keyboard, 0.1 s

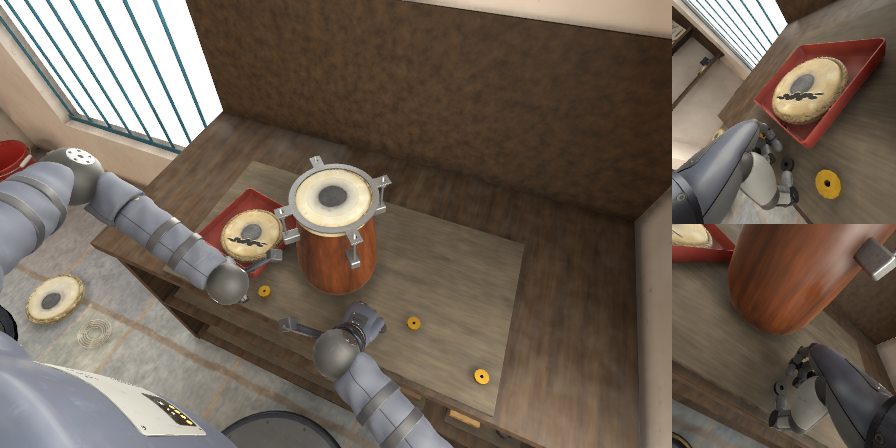R 6 769 280, 0 100 0, 42 0 91, 18, tips 17 23 106, 17 70 107, 6 44 74, -10 40 66, -21 39 60. L -263 770 397, 0 100 0, 58 0 -82, 19, tips 17 -23 107, 17 -70 108, 6 -44 74, -9 -40 66, -21 -39 60. Base. Camera 789, -3 80 60, 100 4 0

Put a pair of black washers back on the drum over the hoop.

R> f3 x4 index 0 -2 0 L> f4 x5 index 1 2 0
